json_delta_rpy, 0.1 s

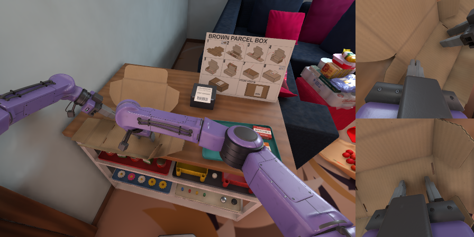R 530 115 818, 27 -8 -96, -30 -96 0, 52. L 627 265 858, 3 -62 -78, -98 -16 9, 2. Base. Head -2 48. Camera 125 -5 1379, 67 -3 -74, -4 -100 0

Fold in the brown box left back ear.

{"left": {"position": {"x": 17.4, "y": 10.1, "z": 3.8}, "rotation": {"roll": -1.0, "pitch": 2.0, "yaw": 6.6}, "grip": 0.00}}
